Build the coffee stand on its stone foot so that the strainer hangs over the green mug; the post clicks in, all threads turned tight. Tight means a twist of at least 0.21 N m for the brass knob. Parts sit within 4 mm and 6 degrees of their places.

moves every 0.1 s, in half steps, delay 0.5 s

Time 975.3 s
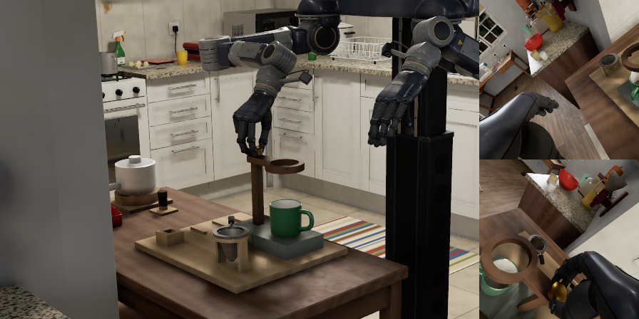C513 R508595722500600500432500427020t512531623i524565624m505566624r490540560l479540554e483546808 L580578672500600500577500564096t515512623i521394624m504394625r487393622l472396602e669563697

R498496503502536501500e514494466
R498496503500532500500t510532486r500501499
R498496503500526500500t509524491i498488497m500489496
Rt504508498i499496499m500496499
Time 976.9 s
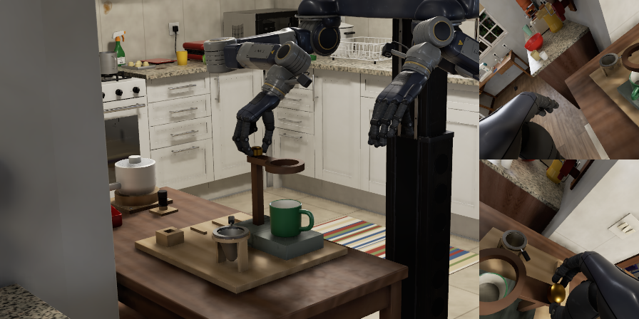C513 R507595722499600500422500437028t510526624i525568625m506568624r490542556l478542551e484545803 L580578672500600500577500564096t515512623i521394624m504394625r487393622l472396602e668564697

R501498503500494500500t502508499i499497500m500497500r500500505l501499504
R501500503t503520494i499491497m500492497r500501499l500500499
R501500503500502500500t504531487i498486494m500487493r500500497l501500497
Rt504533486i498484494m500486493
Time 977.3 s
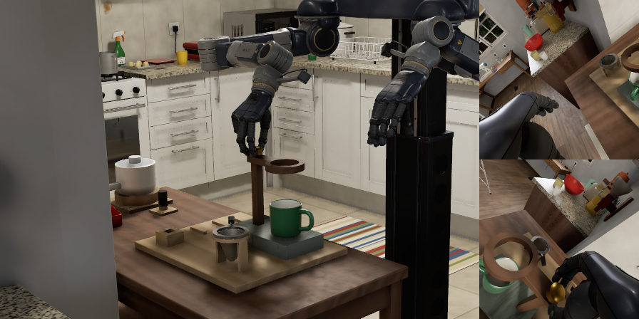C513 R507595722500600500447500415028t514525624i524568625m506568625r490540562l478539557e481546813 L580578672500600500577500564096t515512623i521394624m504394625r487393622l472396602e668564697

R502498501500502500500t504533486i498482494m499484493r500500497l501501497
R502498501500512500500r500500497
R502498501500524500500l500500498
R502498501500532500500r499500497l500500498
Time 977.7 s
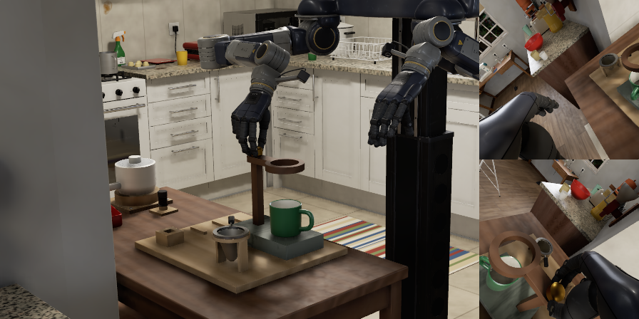C513 R507595722500600500448500414022t514529624i524566625m506565624r490540563l479539557e481545814 L580578672500600500577500564096t515512623i521394624m504394625r487393622l472396602e668564697

R502498501499534502500
R502498501499536502500
R499498502500538500500t509533486i496486495r500501498l500501498e513498463
R500498500500538500500
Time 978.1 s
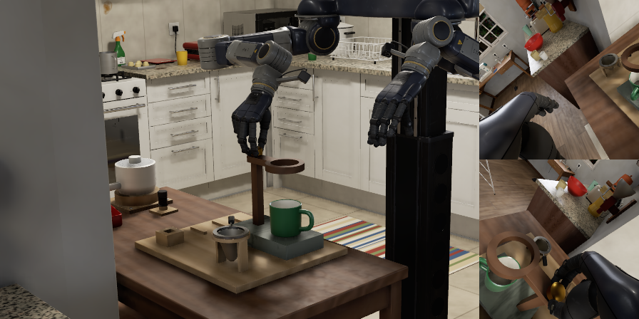C513 R508595722500600500438500421020t513530624i525564625m505565624r491540560l479540554e482545811 L580578672500600500577500564096t515512623i521394624m504394625r487393622l472396602e668564697

R500498500500538500500t513532486i496485495
R499496502500538500500r500502499l500501499e515498465
R498496503500538500500t516533486m501483493
R499496502500538500500
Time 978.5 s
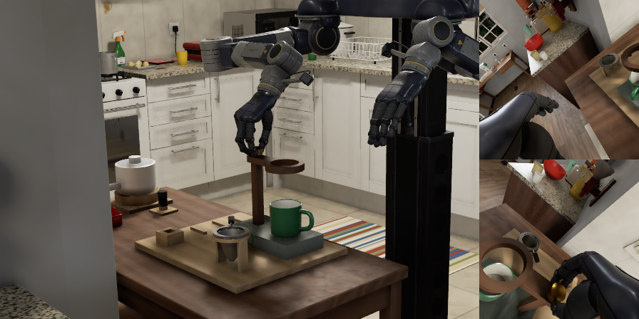C513 R508595722500600500419500441019t508530623i525563624m505565624r490540557l478541552e484546804 L580578672500600500577500564096t515512623i521394624m504394625r487393622l472396602e669563697

R499498502500536500500t517533485
R500498504500532500500e518500471
R500496504500528500500t520533485e512484477
R501496503502518501500
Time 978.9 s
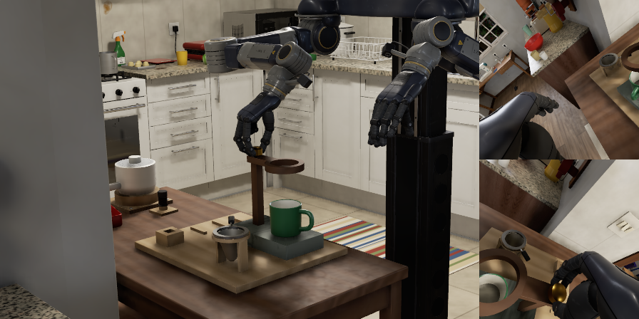C513 R508595722500600500407500463018t507531623i525562625m505565624r490542556l478542551e487546796 L580578672500600500577500564096t515512623i521394624m504394625r487393622l472396602e668564697

hold
Rt521533485i496485494m498482492
hold
Rt523533485
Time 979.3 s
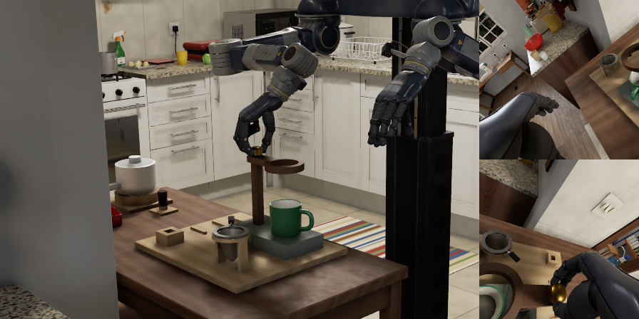C513 R508595722500600500401500485018t506531623i525562625m507566625r490542556l478542551e491545791 L580578672500600500577500564096t515512623i521394624m504394625r487393622l472396602e669564697

R498496503
R498496503501498498500t510518495i497492498m500491497
R497498505498486499500t495501499i500499500m501500500
R496498507498478499500t495499499i500501500m500501500
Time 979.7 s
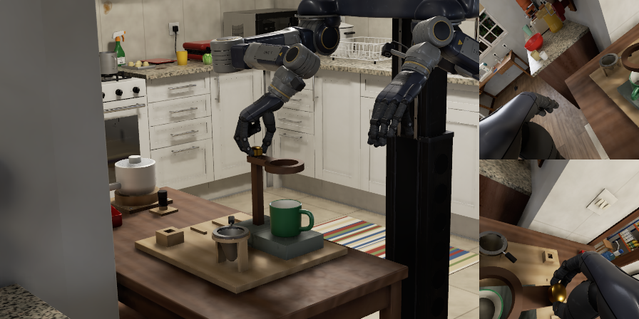C513 R508595722499600500401499487018t507531623i526562625m505565625r490542556l478542551e491545790 L580578672500600500577500564096t515512623i521394624m504394625r487393622l472396602e668564697

R497498508500474500500t496499499i500503500m500503500
R499498506502478501500t497499499i500504500m500504500
R500496504500488500500t501493500i500508500m500508500r500499502l500499501
R501490503500494500500t505490500i499512500m501508500r500497503l501497503
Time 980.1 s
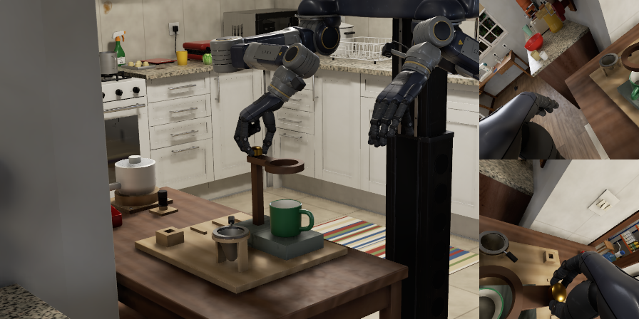C513 R508595721499600500402499482020t511529624i526562625m505566625r490542556l478542551e490545791 L580578672500600500577500564096t515512623i521394624m504394625r487393622l472396602e668564697

R502482504500494500500t507491501i498509500m501504500r500498506l501498505e499488502
R502478504500494500500t505497501i498504500m501501500r500499504e498484503
R501478503r500500503l500500502e495484504
R501482503501496498500r500500502l500501503
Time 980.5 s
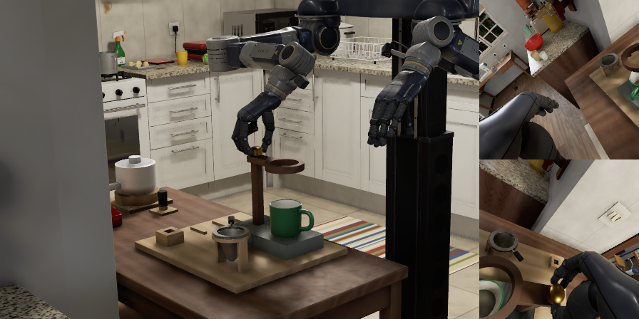C513 R507595722499600500405499468029t507525623i526567625m505571625r490542556l478541551e488544795 L580578672500600500577500564096t515512623i521394624m504394625r487393622l472396602e668564697

Rt501501500r500500502
R501496503498500499500r500500502l500500503
Rr500500502
Rr500500502
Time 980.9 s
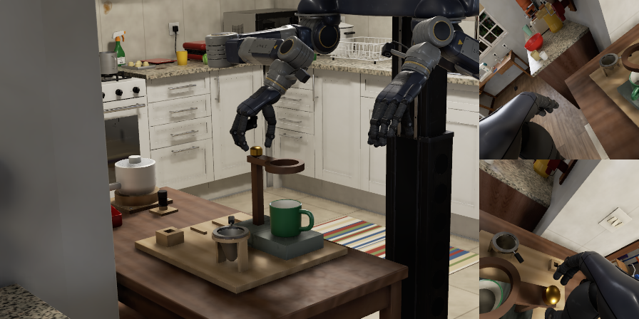C513 R507591722499600500407499464043t514517624i524575625m506575625r490540562l479539556e487541796 L580578672500600500577500564096t515512623i521394624m504394625r487393622l472396602e668564697

hold
R501498503r500500501 Li501500500r500508501l500501501
Li502500500m501500500r500538496l502520507
Li502500500m502500500r502563471l505552498
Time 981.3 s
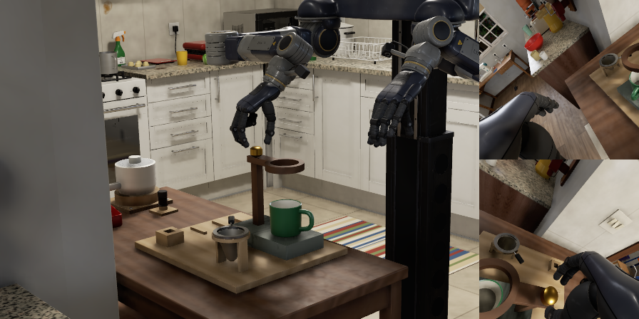C513 R507590722500600500407500463042t515518624i524575625m506575625r490540564l478540559e487541796 L580578672500600500577500564096t515512623i521394624m504394625r487393622l472396602e668564696

Lr502553450l507562471
Lr502526452l505541452
Lr501505473l502513464
Ll500501485
Ll501500498
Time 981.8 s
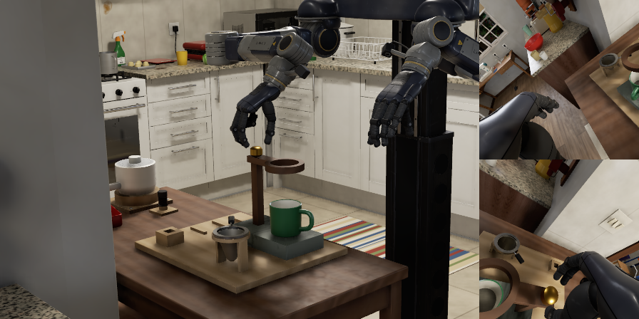C513 R507590722500600500407500463042t515518624i524575625m506575625r490540566l478539559e487541796 L580578672500600500577500564096t515512623i522395624m505394625r487419621l473408608e668564696

R496494510m500501500 L493500500500502500500t500497501i500504501m500502500r500500498l501499496
R492484521 L476504497500504500500t500488503i500509503m500506501r500500497
R482478541 L453512492500510500500t500493501i501509501m500507500r500499499
R469478565500498500500 L429520489502516501500t500488500i501512500m500511500l500500499
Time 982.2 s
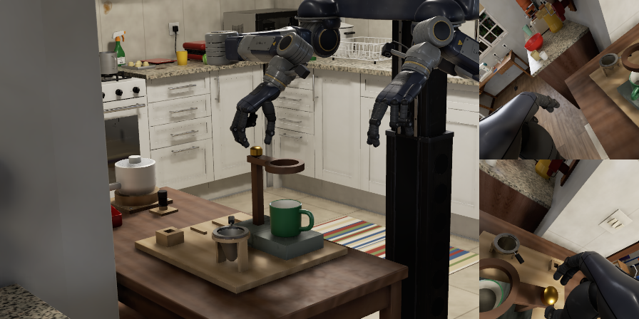C513 R507589722500600500407500463042t515518624i524575625m506575625r490540566l478539559e487541796 L580578672500600500577500564096t515512623i523394624m506394625r490460568l478461564e668564696

R461478586e471492585 L409526491503518499500t500491499m500511499
R456480597500498500500e473488604 L396530497503520499500t500490500i500508499m500512500
R455484604e479492617 L393532502502520501500t500488500i500510500m500512500
R455486604502498501500e489500620 L394536507502522501500t500488500i500511500m500512500
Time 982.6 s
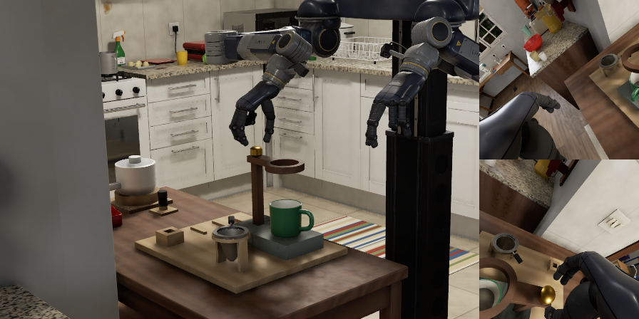C513 R506587726500600500407500463042t515518624i524575625m506576625r490540566l478539559e485540801 L574579670500600501579500561088t515504625i523402627m506399626r490460565l479461560e664564693

R455488604e501504623 L394536512502522501500t500490500i500512500m500512500
R456490602501498498500e513508631 L395538517502522501500i500503500
R455490604501498498500e527512635 L397538526503522502500t501485497i499508498m500508498r500500499l500500499
R453490605500498500500e543512635 L398540531503522502500t500499500i500504500m501503500r500501500l501500500
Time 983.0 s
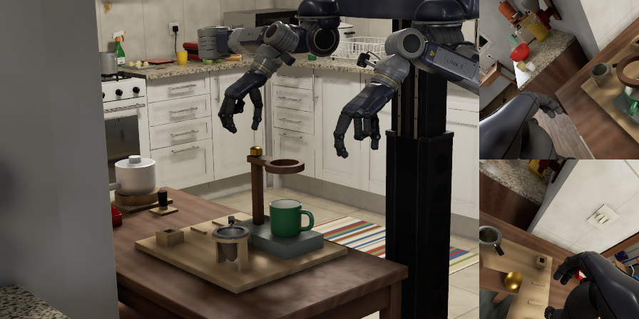C513 R496583746500600499408499462043t515518624i524575625m506576625r490540566l478539559e479538823 L553586668501600503587497549063t515492625i524415625m506413625r490460566l479461560e648564684

R455492604500498500500e556518629 L402542536502522501500t500499500i500502500r500500501l501500500
R455492604500498500500e570520619 L405544540502522501500t501484496i499509499m500509498r500500499l500500499
R456494597500498500500e576522606 L408546546502522501500t499500500i500501500m500501500r500499500l499500500
R461494589 L412550551502522501500t499503501i500499501l500500501
